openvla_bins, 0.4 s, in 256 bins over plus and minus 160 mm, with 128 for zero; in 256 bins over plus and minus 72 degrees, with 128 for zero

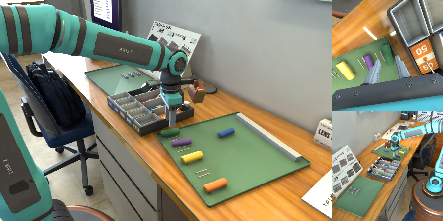R 15 36 920, 0 87 50, -28 -48 83, 37. Camera 561, 0 -87 -50

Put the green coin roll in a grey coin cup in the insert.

128 151 142 128 128 128 86
